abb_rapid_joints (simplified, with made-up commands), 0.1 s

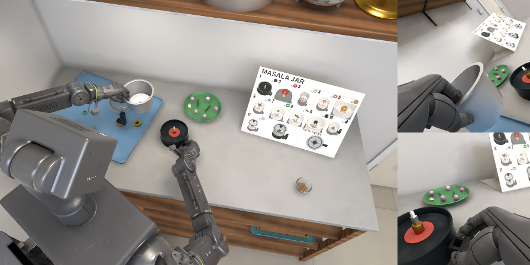R joints 29 5 -64 75 -11 -40 109, 525 131 24, 18 68 -71, 97 -25 0, 16, tips 12 23 104, 20 52 106, 5 52 105, -8 36 47, -18 35 43. L joints -37 71 19 112 74 -18 -7, 467 397 171, 38 -11 -92, -87 28 -40, 0, tips 12 -32 105, 20 -43 106, 5 -45 105, -8 -36 47, -18 -35 43. Torso joints 796. Base. Camera 43 -269 1082, 45 31 -83, 62 -78 5
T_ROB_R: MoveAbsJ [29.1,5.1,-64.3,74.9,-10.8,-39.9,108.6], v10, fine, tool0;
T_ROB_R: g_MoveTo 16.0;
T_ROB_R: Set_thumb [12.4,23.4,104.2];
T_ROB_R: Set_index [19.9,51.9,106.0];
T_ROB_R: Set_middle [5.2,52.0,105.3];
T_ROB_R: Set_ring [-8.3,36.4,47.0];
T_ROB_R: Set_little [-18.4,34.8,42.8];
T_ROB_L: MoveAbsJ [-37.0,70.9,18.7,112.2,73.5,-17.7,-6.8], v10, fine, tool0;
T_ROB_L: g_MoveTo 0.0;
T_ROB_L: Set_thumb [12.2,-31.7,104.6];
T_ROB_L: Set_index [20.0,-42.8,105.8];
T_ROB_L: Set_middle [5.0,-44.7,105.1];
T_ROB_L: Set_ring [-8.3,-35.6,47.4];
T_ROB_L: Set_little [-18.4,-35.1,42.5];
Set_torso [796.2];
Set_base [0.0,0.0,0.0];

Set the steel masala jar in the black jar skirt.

T_ROB_R: MoveAbsJ [29.2,5.1,-64.4,74.9,-10.7,-39.9,108.5], v10, fine, tool0;
T_ROB_R: g_MoveTo 1.2;
T_ROB_R: Set_thumb [13.7,41.5,98.3];
T_ROB_R: Set_index [18.5,42.9,103.3];
T_ROB_R: Set_middle [4.4,43.4,101.0];
T_ROB_R: Set_ring [-8.3,36.6,46.7];
T_ROB_R: Set_little [-18.1,34.9,42.9];
T_ROB_L: MoveAbsJ [-18.9,73.0,1.3,116.7,67.2,-20.3,-0.5], v800, fine, tool0;
T_ROB_L: Set_thumb [14.4,-45.0,99.7];
T_ROB_L: Set_index [18.4,-37.2,103.0];
T_ROB_L: Set_middle [4.5,-38.6,101.7];
T_ROB_L: Set_ring [-8.4,-34.9,48.2];
T_ROB_L: Set_little [-18.1,-35.2,42.4];
